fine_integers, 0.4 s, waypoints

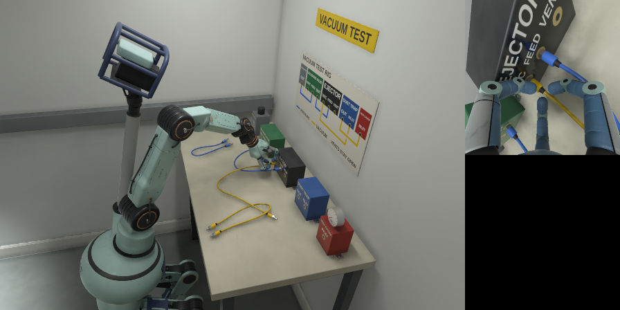R 575 188 48, 60 -6 -80, -80 8 -60, 21, tips 0 -19 132, 16 9 132, -16 9 132. Base. Camera 79 -973 911, 22 81 -55, 97 -24 2
57549,18768,4785,-17738,19526,-6531,2107,0,-1873,13239,1581,935,13226,-1612,909,13231,0,0,0

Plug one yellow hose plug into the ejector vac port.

57213,18670,5527,-17848,19636,-6401,2248,0,-2075,13427,1682,984,13226,-1575,907,13306,4,-2,-1
